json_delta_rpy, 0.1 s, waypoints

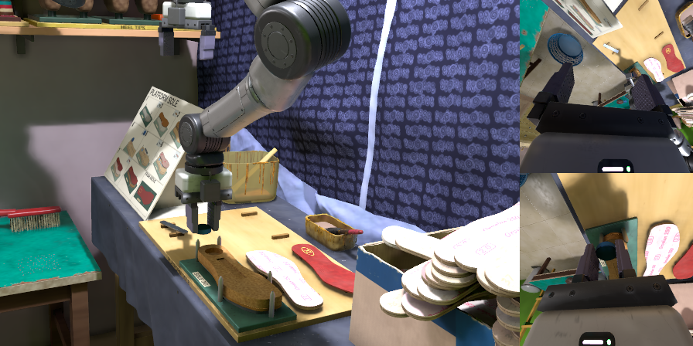R 168 -255 96, 0 0 -100, 79 -61 0, 29. L 374 -66 388, 0 0 -100, 0 -100 0, 94. Camera -696 -827 493, 85 45 -27, 48 -88 5

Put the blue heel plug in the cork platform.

{"right": {"position": {"x": -11.5, "y": -33.8, "z": -4.5}, "rotation": {"roll": 0.0, "pitch": 0.1, "yaw": -0.1}, "grip": 0.25}, "left": {"position": {"x": -0.1, "y": -0.5, "z": 0.0}, "rotation": {"roll": 0.0, "pitch": 0.0, "yaw": 0.8}}}
